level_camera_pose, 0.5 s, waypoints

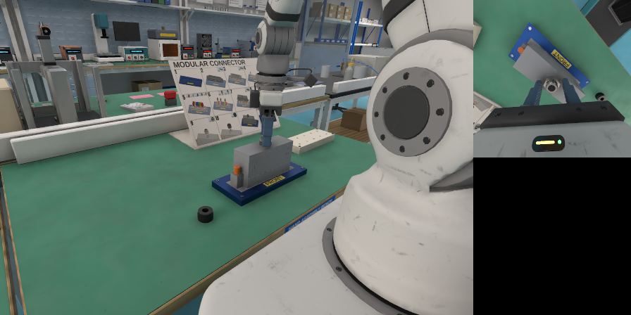R 81 226 607, 0 100 1, -3 1 -100, 41. Base. Camera 346, 2 42 91, 100 -4 0
R520557402500600501497501400041 B500500500

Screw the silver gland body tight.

R520557402500600501584500446041
